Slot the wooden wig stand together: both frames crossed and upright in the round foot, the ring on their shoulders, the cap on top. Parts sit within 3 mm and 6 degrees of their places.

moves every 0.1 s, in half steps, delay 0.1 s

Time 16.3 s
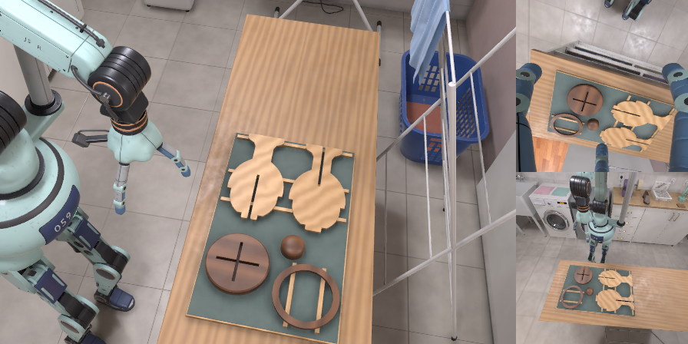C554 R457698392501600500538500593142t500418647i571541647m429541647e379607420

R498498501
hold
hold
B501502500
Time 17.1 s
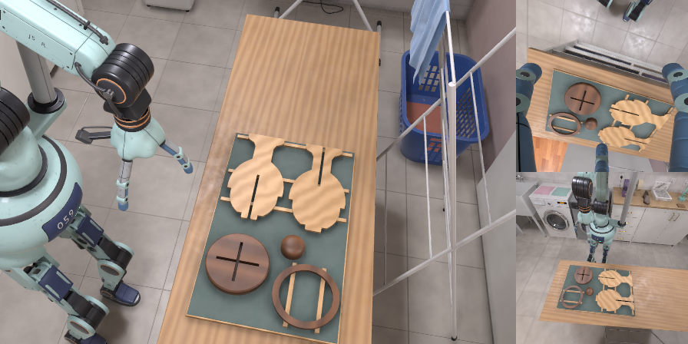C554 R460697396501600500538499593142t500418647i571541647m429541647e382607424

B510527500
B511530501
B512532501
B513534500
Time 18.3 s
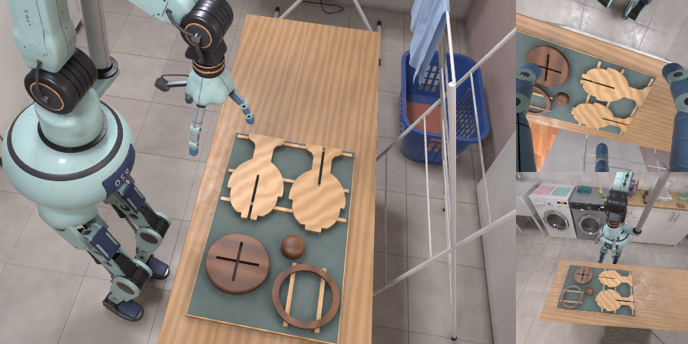C554 R489697428501600500537500593142t500418647i571541647m429541647e410607455

B506515500
B504509500
hold
hold
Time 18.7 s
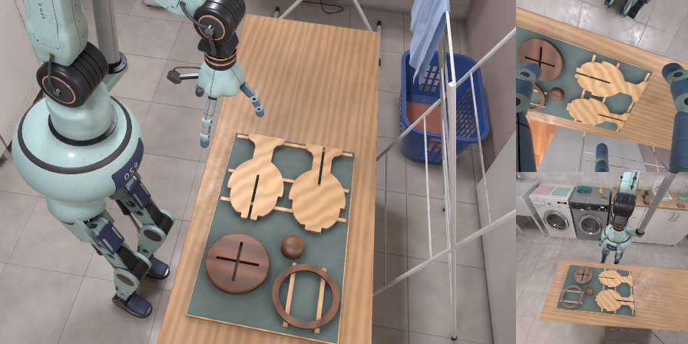C554 R494697433501600500537500593142t500418647i571541647m429541647e415607460

hold
hold
hold
hold
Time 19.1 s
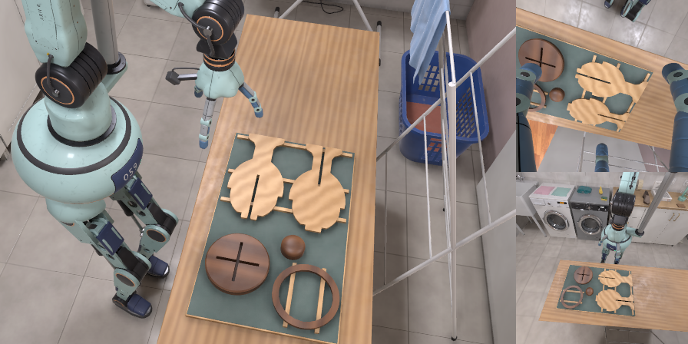C554 R493697432501600500537500593142t500418647i571541647m429541647e414607460

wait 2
Rt500496498i504502498m496502498
Rt500487492i512507493m488507493
Rt500479486i519511487m481511487
Rt500477483i521512484m479512484
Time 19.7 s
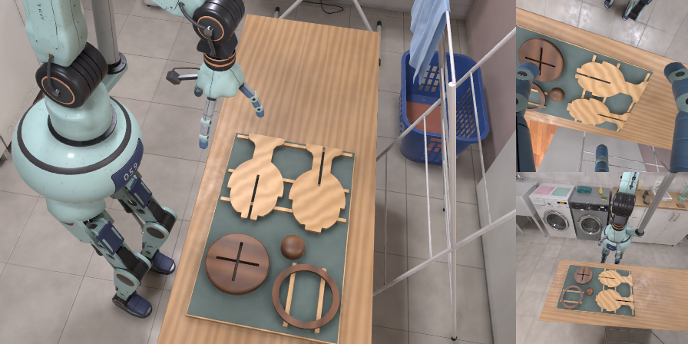C554 R493697432501600500537500593142t500410642i577544643m423544643e414607460

Rt500484487i515509487m485509487
hold
hold
hold
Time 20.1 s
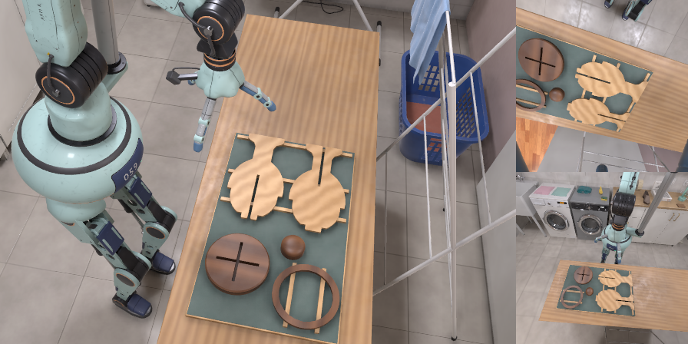C554 R493697432501600500537500593142t500391627i595555629m405555629e414607460

R507512501500498500500t500505504i495497504m505497504
R513530501500494500500t500512510i489493508m511493508
R520554502500482500500i489493508m511493508
R525574502500472500500t500502501i496498503m504498503
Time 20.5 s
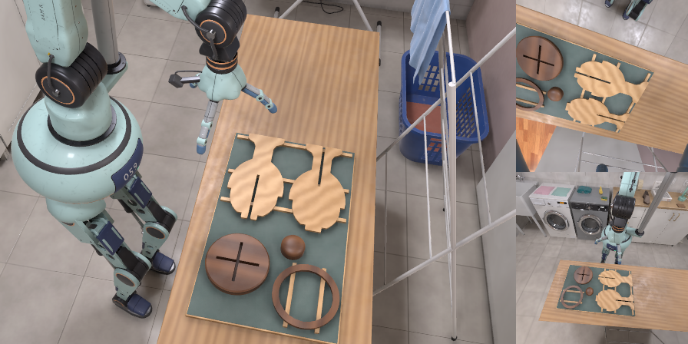C554 R495702432501600500534500594142t500398633i588551634m412551634e419608459

R532590503500466500500t500512506i483491509m517491509
R537600504500462500500t500505503i494497504m506497504
R539600505499462498500t500514508i482489509m518489509
R542602506499464498500t500497500i506503497m494503497
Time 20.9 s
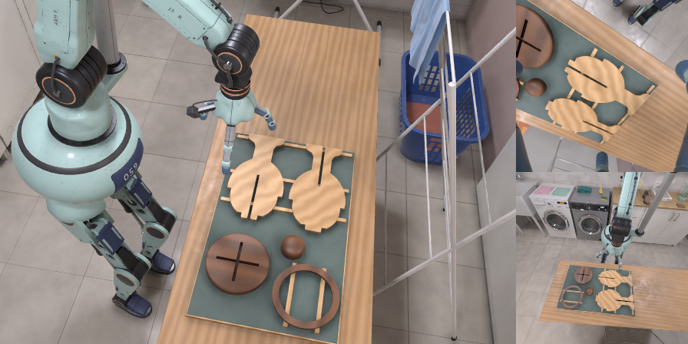C554 R501719433500600500511500599142t500407638i577545641m423545641e431610455

R544600505499464498500t500496498
R544600505501462497500
R538588503501464497500
R533576501499468498500
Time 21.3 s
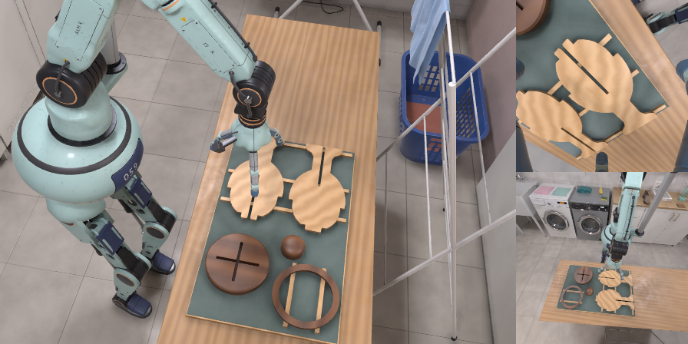C554 R512744434500600501479499598142t500405638i582547639m418547639e454621449

R525564502499476498500
R516550502499484498500
R509536500499490498500
R504524500
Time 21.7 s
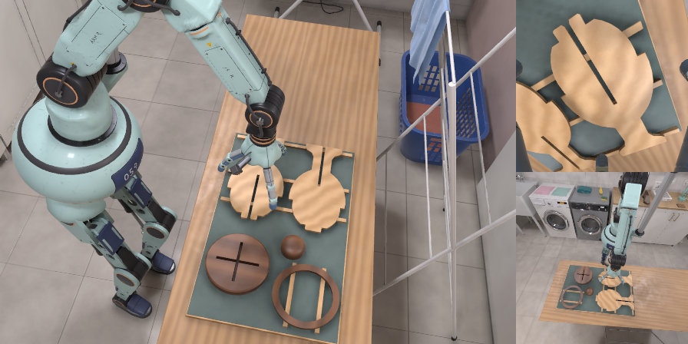C554 R516758435500600500463500593142t500404637i582547638m418547638e463627447

R501514502
R500504500
hold
hold
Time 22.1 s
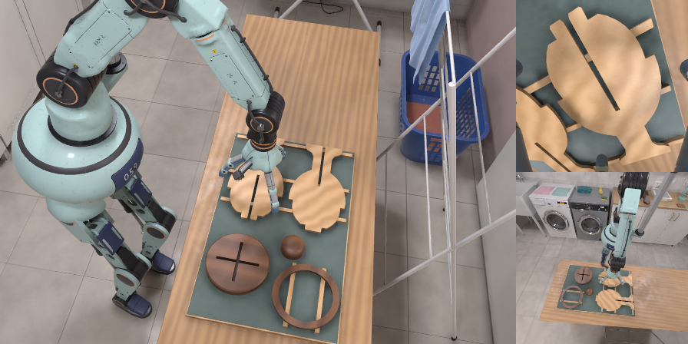C554 R517760435501600500463500593142t500404637i582547638m418547638e464628447

R500508500
R497516499
R497522499501500502500
R497524499
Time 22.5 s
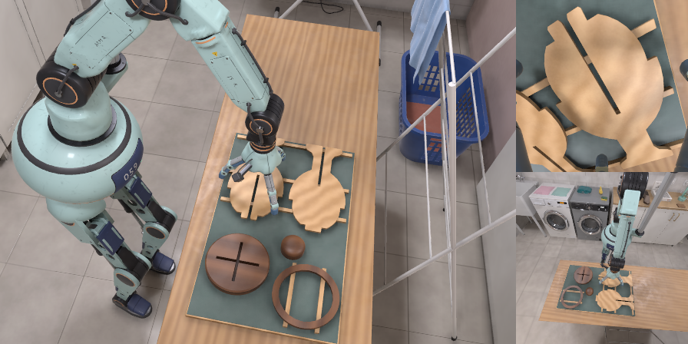C554 R516763435500600500463500593142t500404637i582547638m418547638e466630447

R500522500
R500518500
R500514500
R500508500
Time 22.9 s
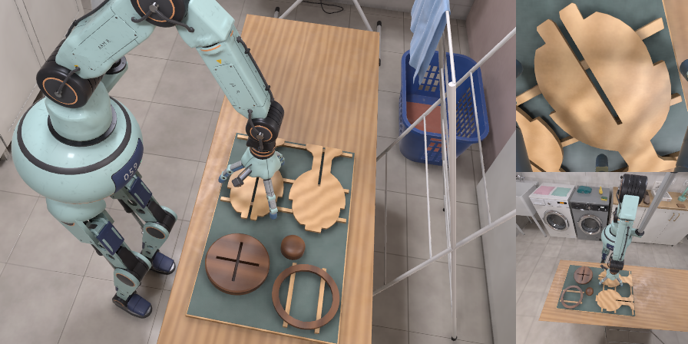C554 R516767435500600500463500593142t500404637i582547638m418547638e469632446

R500504500
hold
hold
Rt500505504i495497504m505497504
Rt500511508i490494508m510494508
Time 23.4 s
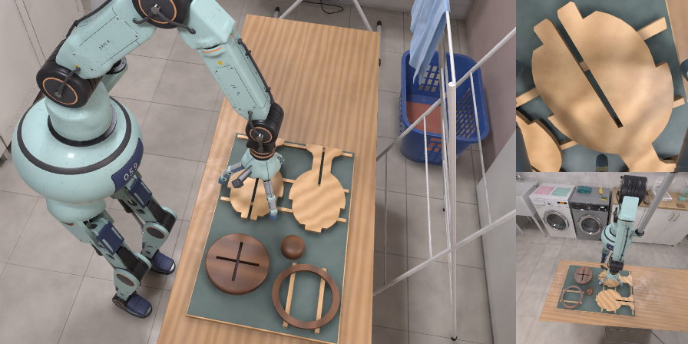C554 R516768435500600500463500593142t500404638i582547638m418547638e469632446

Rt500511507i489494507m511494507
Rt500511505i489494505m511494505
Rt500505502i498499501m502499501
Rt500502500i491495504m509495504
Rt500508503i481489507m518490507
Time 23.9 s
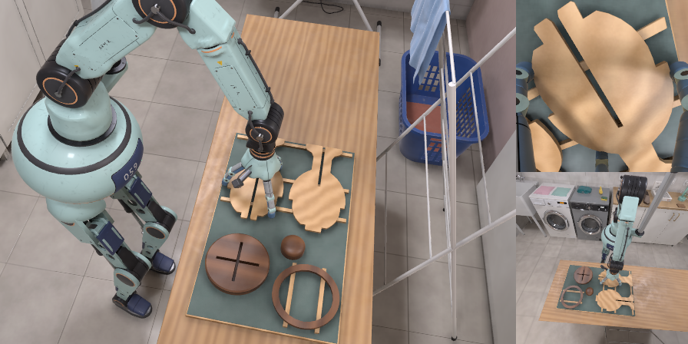C554 R516768435500600500463500593142t500414644i575543644m426543644e469632446

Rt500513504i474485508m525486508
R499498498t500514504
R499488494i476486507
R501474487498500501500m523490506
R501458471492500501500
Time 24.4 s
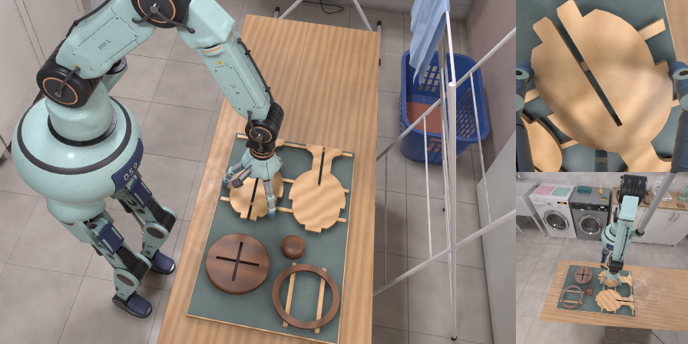C554 R516767434500600501463499593142t500415644i574542645m427541646e468632446

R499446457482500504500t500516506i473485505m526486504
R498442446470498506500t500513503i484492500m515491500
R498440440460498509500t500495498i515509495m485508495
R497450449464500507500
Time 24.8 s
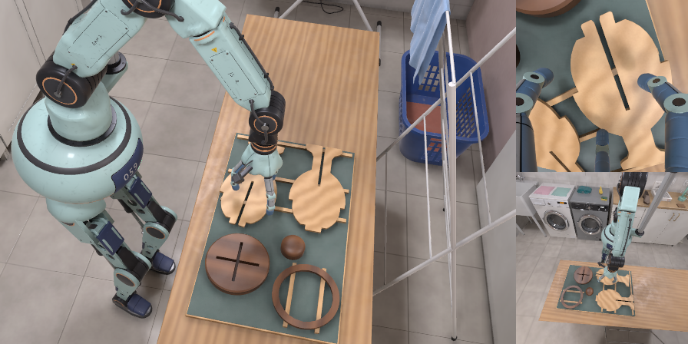C554 R516754423497599484462513591096t500435650i544526651m456526651e462626448

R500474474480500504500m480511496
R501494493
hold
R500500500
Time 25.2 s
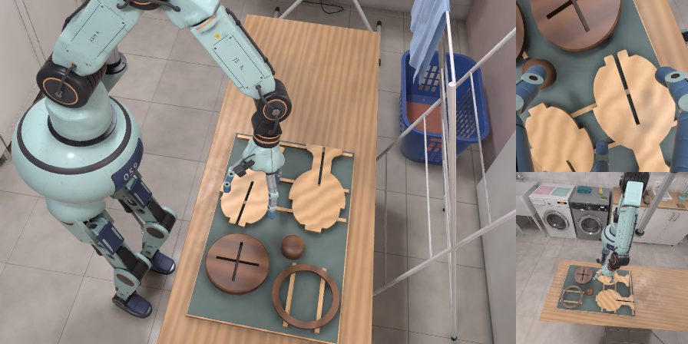C554 R516749418494596472461523589136t500424647i565538647m435538647e461625449

hold
Rt500498500i502501500m498501500
R499498503502504499500t500488496i513507495m488507495
R497496503503510497500t500481491i517510491m483510491
